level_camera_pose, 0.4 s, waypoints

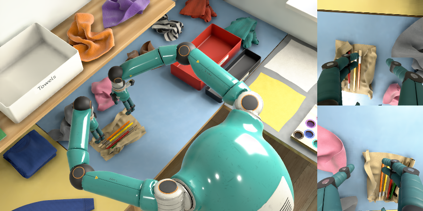R -222 1549 1073, 1 100 -1, 75 -1 -66, 64, tips 0 -46 145, 12 35 147, -12 35 147. L -348 1549 925, 0 100 1, -76 0 65, 64, tips 0 47 146, 12 -33 147, -12 -36 147. Base. Camera 1614, -3 82 57, 100 4 0
R445887518501600499575499434064t500500500i500500500m500500500 L413887481500600501424500565064t500500500i500500500m500500500 B500500500

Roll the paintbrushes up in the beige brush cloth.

R443888518501600499575499434036t500517500i500488500m500488500 L413888482500600501424500565037t500483500i500511500m500513500
